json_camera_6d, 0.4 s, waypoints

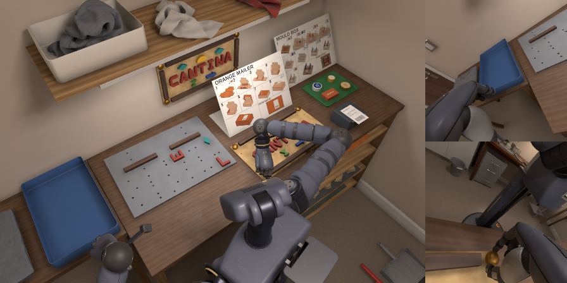R 239 141 1451, 4 64 77, 11 76 -64, 13, tips 15 27 124, 15 65 126, 7 45 66, -10 42 58, -21 41 53. L -297 352 1014, 3 65 76, 74 50 -45, 96, tips 15 12 123, 21 -106 124, 4 -106 125, -13 -107 122, -28 -104 102. Base. Camera 1246, -3 -64 -76
{"right": {"position": [0.239, 0.141, 1.451], "rotation": [0.993, -0.111, 0.045, 0.114, 0.761, -0.639], "gripper": 0.013, "thumb": [0.015, 0.027, 0.124], "index": [0.015, 0.065, 0.126], "middle": [0.007, 0.045, 0.066], "ring": [-0.010, 0.042, 0.058], "little": [-0.021, 0.041, 0.053]}, "left": {"position": [-0.297, 0.352, 1.014], "rotation": [0.672, -0.578, 0.462, 0.740, 0.499, -0.451], "gripper": 0.096, "thumb": [0.015, 0.012, 0.123], "index": [0.021, -0.106, 0.124], "middle": [0.004, -0.106, 0.125], "ring": [-0.013, -0.107, 0.122], "little": [-0.028, -0.104, 0.102]}, "base": [0.000, 0.000, 0.000]}

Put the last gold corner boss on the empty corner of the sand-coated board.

{"right": {"position": [0.238, 0.150, 1.458], "rotation": [0.993, -0.111, 0.045, 0.113, 0.762, -0.638], "gripper": 0.000, "thumb": [0.015, 0.032, 0.123], "index": [0.016, 0.059, 0.125], "middle": [0.007, 0.045, 0.066], "ring": [-0.010, 0.042, 0.058], "little": [-0.021, 0.041, 0.053]}, "left": {"position": [-0.297, 0.353, 1.014], "rotation": [0.672, -0.579, 0.462, 0.740, 0.499, -0.451], "gripper": 0.096, "thumb": [0.015, 0.012, 0.123], "index": [0.021, -0.106, 0.124], "middle": [0.004, -0.106, 0.125], "ring": [-0.013, -0.107, 0.122], "little": [-0.028, -0.104, 0.102]}, "base": [0.000, 0.000, 0.000]}
